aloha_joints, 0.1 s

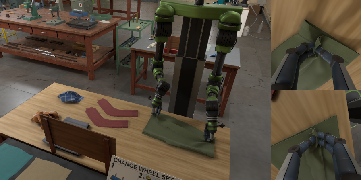R joints -24 -21 120 -28 -71 -132, 369 -143 830, -2 1 -100, -93 36 2, 0, tips 0 -6 145, 12 11 146, -12 11 147. L joints 1 -6 107 -16 -65 -155, 485 253 832, -2 -1 -100, 91 41 -2, 0, tips 0 6 145, 12 -10 146, -12 -9 147. Torso joints 662. Base. Camera 1612 141 1832, -80 -29 -53, -36 93 3
[0.015, -0.102, 1.869, -0.277, -1.142, -2.702, 0.00, 0.000, 0.006, 0.145, 0.012, -0.010, 0.146, -0.012, -0.009, 0.147, -0.420, -0.360, 2.086, -0.488, -1.246, -2.309, 0.00, 0.000, -0.006, 0.145, 0.012, 0.011, 0.146, -0.012, 0.011, 0.147, 0.662, 0.000, 0.000, 0.000]

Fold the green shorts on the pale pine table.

[0.010, -0.112, 1.881, -0.281, -1.145, -2.697, 0.16, 0.000, 0.028, 0.145, 0.012, -0.028, 0.146, -0.012, -0.028, 0.147, -0.429, -0.368, 2.091, -0.493, -1.248, -2.300, 0.16, 0.000, -0.027, 0.145, 0.012, 0.028, 0.146, -0.012, 0.028, 0.147, 0.662, 0.000, 0.000, 0.000]
